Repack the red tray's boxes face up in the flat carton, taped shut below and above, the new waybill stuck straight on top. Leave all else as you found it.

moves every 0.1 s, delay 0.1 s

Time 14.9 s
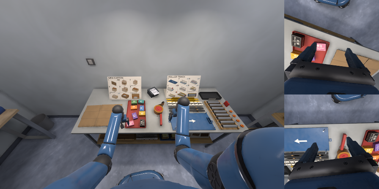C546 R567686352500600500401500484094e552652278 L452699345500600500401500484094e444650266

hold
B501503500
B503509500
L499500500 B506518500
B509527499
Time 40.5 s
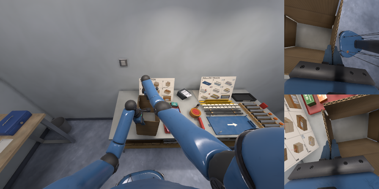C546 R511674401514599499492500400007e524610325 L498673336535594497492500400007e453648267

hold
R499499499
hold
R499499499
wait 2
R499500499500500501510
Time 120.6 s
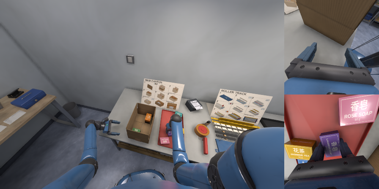C546 R559717337501600500400501492049e547656258 L445703340584553511513500401094e426650262

R496448502
R492438504502501500500
R487434506509503500500
R483435508516504500500
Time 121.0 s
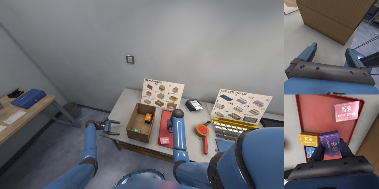C546 R557696338501600502400501493049e547656260 L445703340584553511513500401094e426650262

R475440512518504501500
R465446517518505503500
R454460523513507506500
R446474528507508508500
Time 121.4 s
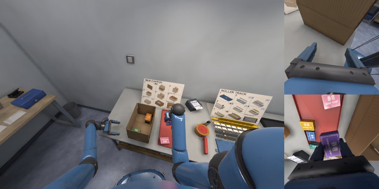C546 R546670343501596527400500500049e546656260 L445703340584553511513500401094e426650263

R441487531501508508500
R439495532496509508500
R438499532494509506500
R440501530492509504500
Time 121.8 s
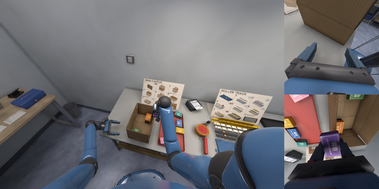C546 R522663356494595530401490513049e540653274 L446703340584553511513500401094e426650262

R448511526488508501500
R457521523484506498500
R469535518484504496500
R482552512488502496500
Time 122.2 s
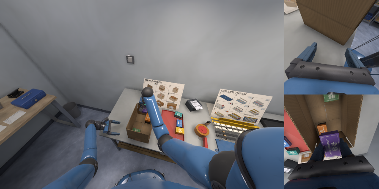C546 R499668368496599513404493527049e528643293 L446703340584553511513500401094e426650262

R491564508493501498500
R494567507
R495563505500500500500
R497556503
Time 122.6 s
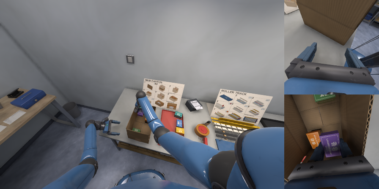C546 R493694372500600500404500529049e524638299 L446703340584553511513500401094e426650262

R499546501
R500535500
R500521500500500500510
R501509499
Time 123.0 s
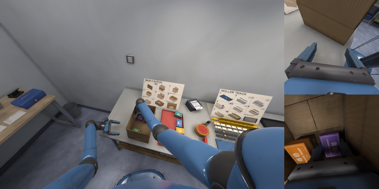C546 R492714373500600500404500529049e523635302 L446703340584553511513500401094e426650262

hold
hold
hold
hold
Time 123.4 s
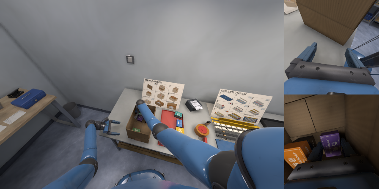C546 R492717373501600500404501529059e522635303 L445703340584553511513500401094e426650262

R500485500
R500467499
R502450497
R504439495
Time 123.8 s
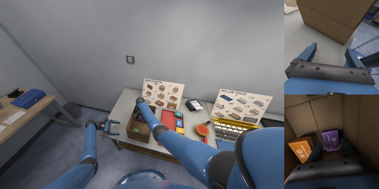C546 R492707373500600500404500529059e523637301 L446703340584553511513500401094e426650262

R506433493
R508432493501500501505
R514439492507500503500
R521447491514500505500
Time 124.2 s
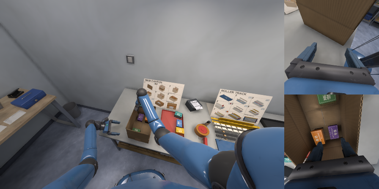C546 R495678371499600504404498529059e525639298 L446703340584553511513500401094e426650262

R533463490514500504500
R549483489511500502500
R563498488507500499500
R573504487504500497500
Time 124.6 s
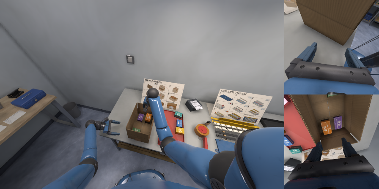C546 R512665366494597523405487527064e534647288 L446703340584553511513500401094e426650263

R575506487502501496500
R572506487501501495500
R569509488498501495500
R568515489495501496500
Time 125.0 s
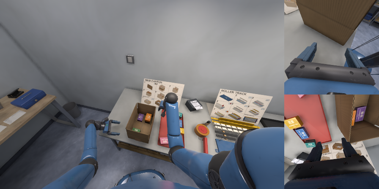C546 R543668360499597525404492528064e544652278 L445703340584553511513500401094e426650262

R565524490491500497500
R562533493487500498500
R555540496486500500500
R546543498487500501500
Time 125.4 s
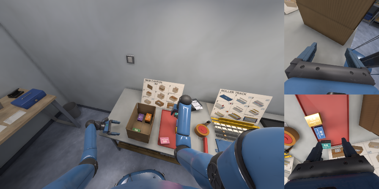C546 R571679357502599511404498529064e552652278 L445703340584553511513500401094e426650262

R535541499491500501500
R525533500
R515521499
R506509499
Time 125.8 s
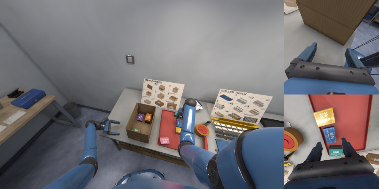C546 R584695356500600500404500529064e558650282 L445703340584553511513500401094e426650262

hold
hold
hold
hold
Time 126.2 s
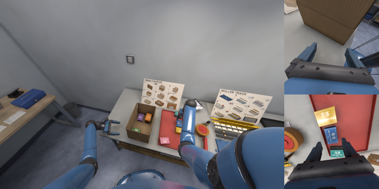C546 R585697356500600500404500529064e558650282 L446703340584553511513500401094e426650262

R500513501
R499526501500499500500
R499532501
R500533501
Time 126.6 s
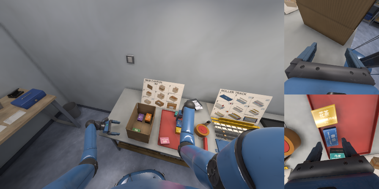C546 R585704357500600500404500528064e558650282 L446703340584553511513500401094e426650262

R500528500500500500500
R500520500500500500460
R500510500500500500460
R500502499500500500460
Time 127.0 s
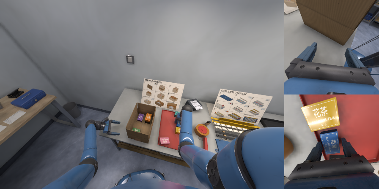C546 R585715357500600500404500528064e558650282 L445703340584553511513500401094e426650262

hold
R500499500500500500460
R500500500500500500490
R500497500500500500490
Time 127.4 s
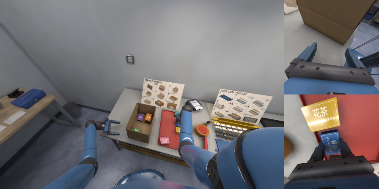C546 R585715357500600500404500528049e558650282 L446703340584553511513500401094e426650262

R499482500500500500490
R499464500
R495448499
R489438499501500500500
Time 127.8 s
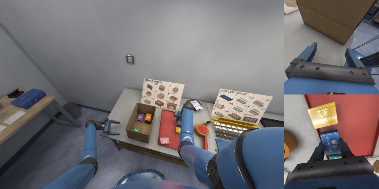C546 R584705357500600500404500528049e558650281 L445703340584553511513500401094e426650262

R483435499506500498500
R479435498512500497500
R471439497517500496500
R462445496520500497500
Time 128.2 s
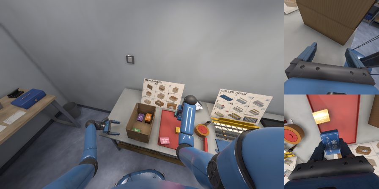C546 R577676356504599514404500528049e555651279 L445703340584553511513500401094e426650262

R450457495517500500500
R441471495513500503500
R435485495507499506500
R432494495503499507500
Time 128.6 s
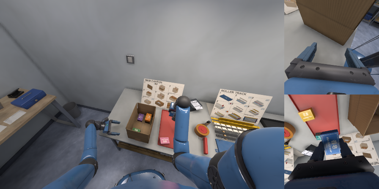C546 R554660354504593536404493527049e548654271 L446703340584553511513500401094e426650263

R431499495501499508500
R431500495499499508500
R431500494498498507500
R432503494496498506500
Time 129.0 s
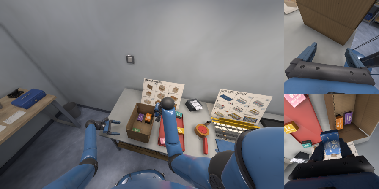C546 R524659352493593536405483526049e542654269 L445703340584553511513500401094e426650262

R443518495491499503500
R457536495485500499500
R479553496481500495500
R499564498479500492500
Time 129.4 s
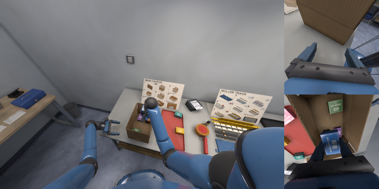C546 R502670350492598520405487527049e535653274 L446703340584553511513500401094e427650262

R507568498484500494500
R508566497492500497500
R507560496497500499500
R504552497
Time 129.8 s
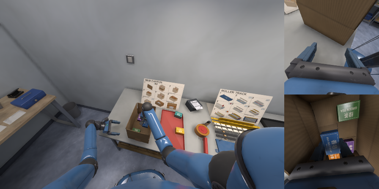C546 R504699349500600500404500529049e534652276 L445703339584553511513500401094e426650262

R501539499
R500528500500500500510
R500515500
hold
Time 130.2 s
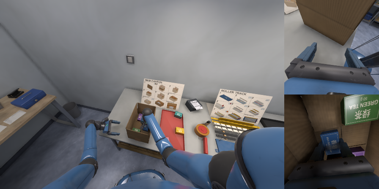C546 R505715349500600499404500529049e535652275 L446703340584553511513500401094e426650262

hold
hold
hold
R500486500
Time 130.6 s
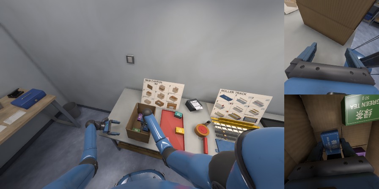C546 R505715349500600500404500529059e535652275 L445703340584553511513500401094e426650262

R500470500
R498454501
R495443501501500500500
R493437502505500502500
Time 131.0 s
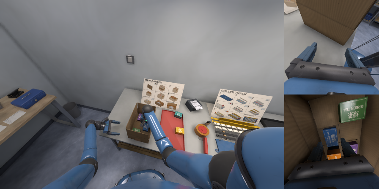C546 R504700349500600500404500529059e535652275 L445703340584553511513500401094e426650262

R493435502510501504500
R497435501515503507500
R506439500518507509511
R530461496514519508500
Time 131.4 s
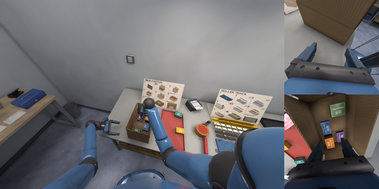C546 R503672350492598519406487531059e535652275 L446703340584553511513500401094e426650262

R553483493507530508500
R563498491501534507500
R566505491499535505500
R566508491498535504500
